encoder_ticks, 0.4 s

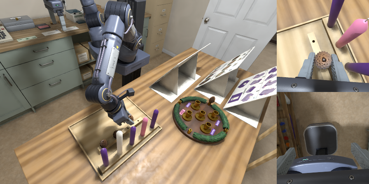R joints -39 16 -3 94 -15 83 40, 373 -57 336, 0 0 -100, 0 -100 0, 110. L joints 18 45 -25 70 -28 74 130, 397 559 109, -47 25 -85, 47 88 0, 31. Torso joints 584. Base. Camera 667 812 643, -55 -46 -69, -70 71 9
1603,2232,2015,3114,1873,2989,2502,110,2254,2557,1765,2849,1725,2886,3524,31,584,0,0,2048

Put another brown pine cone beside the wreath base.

1603,2232,2014,3113,1873,2988,2501,110,2265,2400,1739,3051,1638,2784,3480,0,584,0,0,2048
